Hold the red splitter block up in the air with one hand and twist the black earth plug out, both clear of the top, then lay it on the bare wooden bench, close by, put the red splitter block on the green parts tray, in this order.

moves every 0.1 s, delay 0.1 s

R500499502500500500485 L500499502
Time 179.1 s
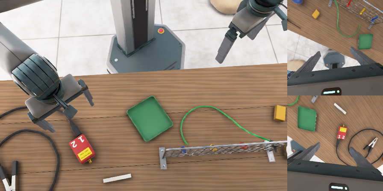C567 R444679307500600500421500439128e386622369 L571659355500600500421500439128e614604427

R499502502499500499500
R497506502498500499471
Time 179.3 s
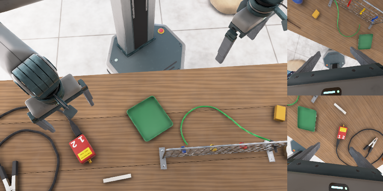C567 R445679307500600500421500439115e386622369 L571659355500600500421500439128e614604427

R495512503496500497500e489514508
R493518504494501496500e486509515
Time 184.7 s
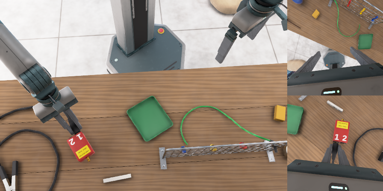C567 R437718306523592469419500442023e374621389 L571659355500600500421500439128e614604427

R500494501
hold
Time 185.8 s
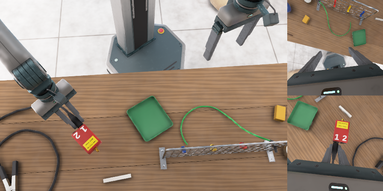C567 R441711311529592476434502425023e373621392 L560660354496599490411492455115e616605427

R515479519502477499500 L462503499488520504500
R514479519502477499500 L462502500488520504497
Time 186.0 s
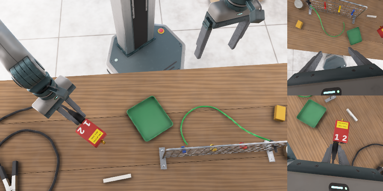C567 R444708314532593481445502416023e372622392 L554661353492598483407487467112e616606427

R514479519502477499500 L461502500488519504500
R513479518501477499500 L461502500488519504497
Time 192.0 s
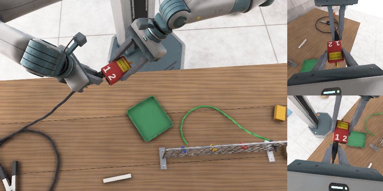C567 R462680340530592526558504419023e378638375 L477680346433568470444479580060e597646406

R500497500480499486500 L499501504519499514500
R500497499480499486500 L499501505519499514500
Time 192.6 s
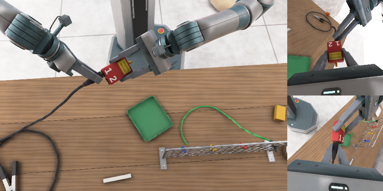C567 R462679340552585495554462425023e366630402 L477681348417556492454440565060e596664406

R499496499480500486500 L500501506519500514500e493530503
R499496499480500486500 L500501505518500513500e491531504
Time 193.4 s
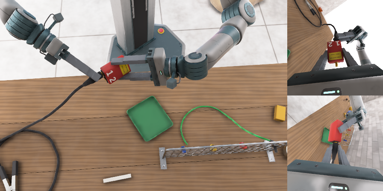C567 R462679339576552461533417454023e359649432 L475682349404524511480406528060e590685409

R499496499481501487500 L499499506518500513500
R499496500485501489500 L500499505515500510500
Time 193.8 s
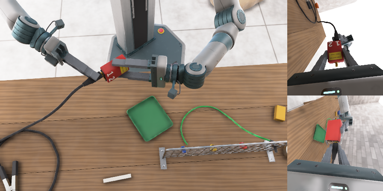C567 R462678339582530452519405474023e361670442 L475682350401505514496400506060e586695412

hold
hold
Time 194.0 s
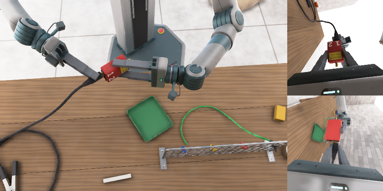C567 R462678339583525451516404478023e362675444 L475682351401501514499400502060e585697413

hold
R500498500500500500500 L501500503499501499500
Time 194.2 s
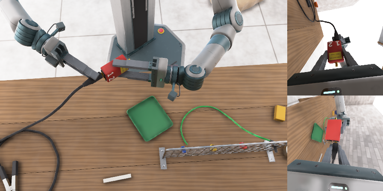C567 R462678339584524451516404479023e362676444 L475682351401500514500400501060e585698413

R500498500501500501500 L502500503498501498500
R499498499 L503500504
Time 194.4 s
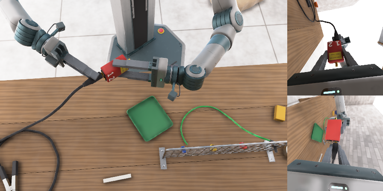C567 R462678339584525451516404478023e362676444 L475682351401501513499400501060e585698413

R496498498 L504499505
R494498497500501500500 L506500507
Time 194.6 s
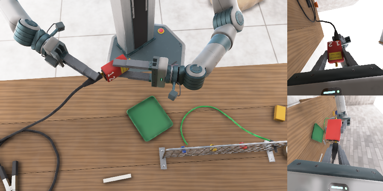C567 R462678338584526451516404478023e362675443 L475682351401502514499400502060e585697413

R493498496 L507499508e508498501
R493498495 L508499508
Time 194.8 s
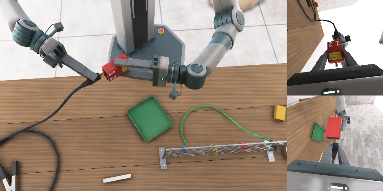C567 R461678338583525451516404478023e362675443 L476682352401502514498400502060e586697413

R493499495 L509498507499500500500
R494501496502501501500 L508500504498500499500
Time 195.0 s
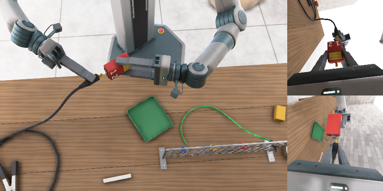C567 R459678337583525451516404477023e362676443 L477682353401503514498400502060e588697414

R496504497504503501500 L506502500496500498500
R498508497508505502500 L505504496492501495500
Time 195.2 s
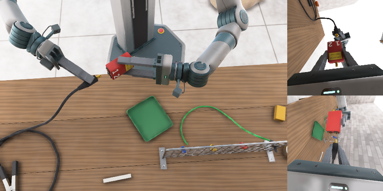C567 R458678335583526451516404476023e362676442 L479682353401504514497400504060e590697414

R498511495512508502500 L506508493488500493500
R497515493516510503500 L509510491485500490500
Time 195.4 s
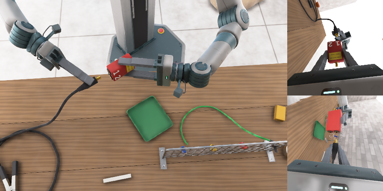C567 R458679335582528450516405472023e361672442 L480683353401506514495400507060e590696414

R496518492518511504500 L511513489483500489500
R496519491519512504500 L512513487481501488500
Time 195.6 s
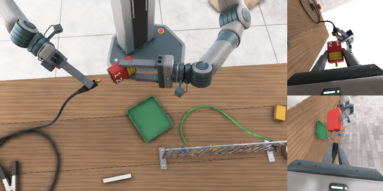C567 R457683333577536448515410460023e360664441 L481686350402515513488402518060e591694413

R495519491519512504500e502423472 L512513487481501487500e505476492
R496519492519513504500e507422468 L511513487481501487500e506476493
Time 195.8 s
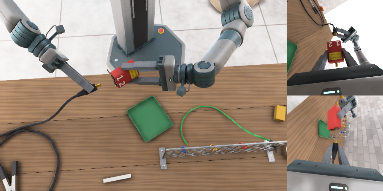C567 R457685332574542447515414451023e359652438 L483688348403521512482405526060e592690412

R496519493519512504500 L512513486481500487500
R496519493519513504500 L512513486481500488500
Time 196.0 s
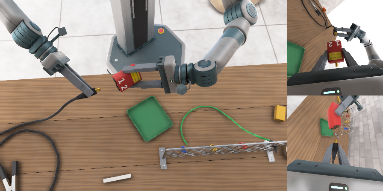C567 R456690329567552448512423438023e360638432 L485691345406533509473412539060e593686410

R495519493519512504500 L513513486481500488500
R495519493519513504500 L513513486481500488500
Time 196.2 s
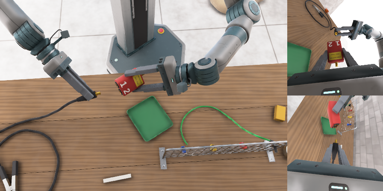C567 R455694328562560450508431428023e362627426 L487694342409540505467419549060e594683410

R496519494519513503500 L513512486481501488500
R496519494520513503500 L512512486481501487500
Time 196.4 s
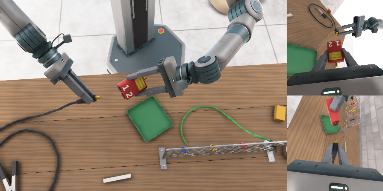C567 R454697327557567453504440420023e366617420 L490696340412548500461428558060e596680409

R496518494520512503500 L513512485481501487500
R495518494520512504500 L513511485481500488500e508484499
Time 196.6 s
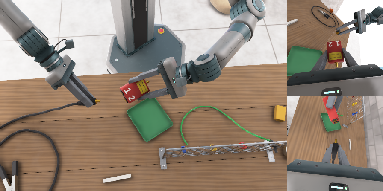C567 R454701325552574457498451413023e369611413 L492699337416554495456439566060e596678409

R495518495519512504500 L513511485481500488500e508486500
R496518495519512504500 L513510485481500488500
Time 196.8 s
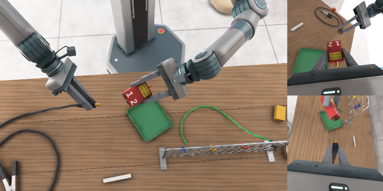C567 R453704324548580463493462408023e372609407 L494701334420559489452450572060e598675409

R496517495519512504500 L513511485481501488500
R496517495519512504500 L514511485481501488500
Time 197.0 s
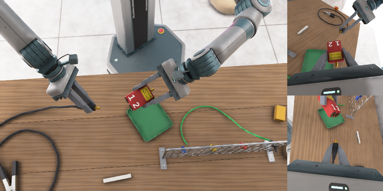C567 R452708323543585469487472405023e374608401 L496703331425564482449463577060e600673409

R496517495519512504500 L513510485481501488500
R497519496517511503500 L512509486482500488500
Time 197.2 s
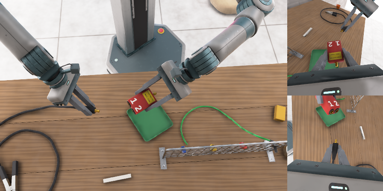C567 R451711322539589477480483403023e376609396 L499706328430567475447476581060e601672409

R498520498514509503500 L511507488484500490500
R498523499509506502500 L509505491488500492500
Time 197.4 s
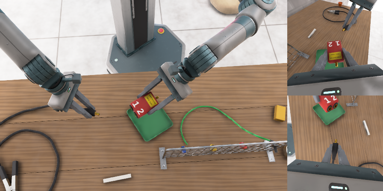C567 R451715321537592484474493404023e377611390 L501708325435569467446489583060e602670410

R498525500505503502500 L506502495492500495500
R500525500 L503501498e500495499
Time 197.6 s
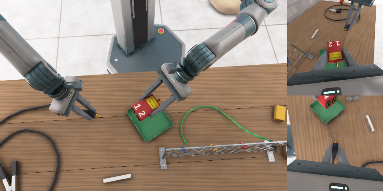C567 R450718320535593487471498404023e378613386 L502709324437569463446495584060e603669410

R500523501501501500500 L501499500498500499500e499497499
R500517501 L501498501
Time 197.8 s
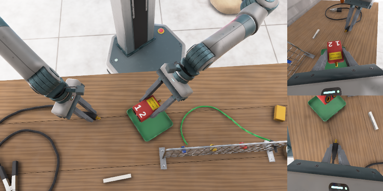C567 R450724320534593489470500405023e379616383 L502709323439569461446499584060e603669410

R500512502
hold
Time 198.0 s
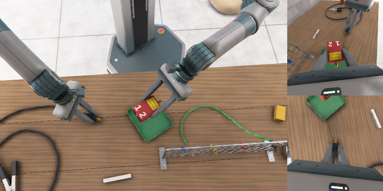C567 R450726320535593489469500405023e379618382 L503709323439569461446500584060e603668410

hold
hold
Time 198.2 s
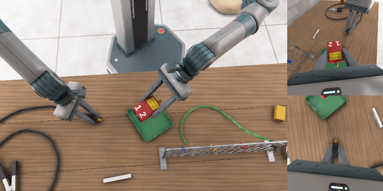C567 R450728320535593489469500405023e379619381 L503709323439569461446500584060e604668410

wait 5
R500500501500500501519
hold
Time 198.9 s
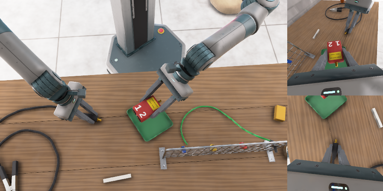C567 R450728320535593489469500405023e379619381 L503709323439569461446500584060e604668410

hold
hold
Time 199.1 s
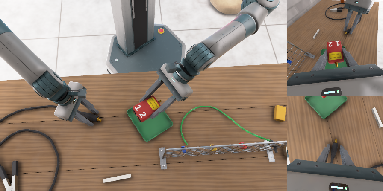C567 R450729320534593489469500405042e379619381 L503709323439569461446500584060e604668410

R500496502
R500490502
R500481502500500500507
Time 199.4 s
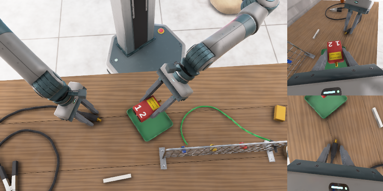C567 R450728320534593489469500405042e379619381 L503709323439569461446500584060e604668410

R499470501
R497459502500500500510
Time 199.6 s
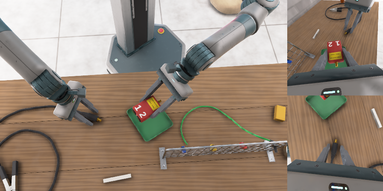C567 R450726320534593489469500405049e379617382 L503709323439569461446500584060e604668410

R494449503
R491445505e497477525 L501499501
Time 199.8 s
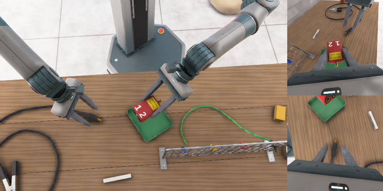C567 R450720320534593489469500405059e379615384 L503709323439569461446500584060e604668410

R489446506 L502503500
R489454505 L503510498
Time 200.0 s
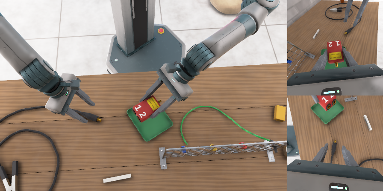C567 R449713321534594489469500405059e378611389 L503709323439569461446500584060e604668410

R492466504 L503518497
R495479503 L504524496
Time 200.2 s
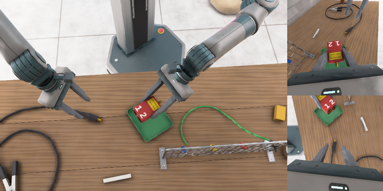C567 R446702322534593489469500405059e377607394 L503711322439569461446500584060e603669410

L504528497
L503526498
